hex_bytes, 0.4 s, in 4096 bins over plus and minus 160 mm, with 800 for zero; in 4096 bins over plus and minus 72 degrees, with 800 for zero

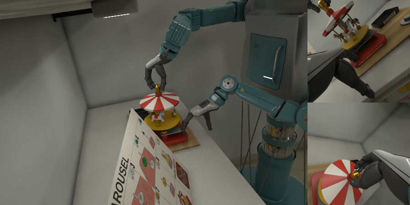R -24 299 753, 0 100 0, -75 0 66, 33, tips 15 23 125, 24 70 126, 7 71 126. L 118 501 730, -15 99 -3, 97 15 21, 96, tips 15 12 123, 23 -106 124, 7 -106 125. Base. Camera 1338, -6 44 90, 99 13 0

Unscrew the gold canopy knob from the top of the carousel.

8008008007FE80280AAE080A8238008017DA8008007E6800800800800800800800000800800800800800800800800800800800800
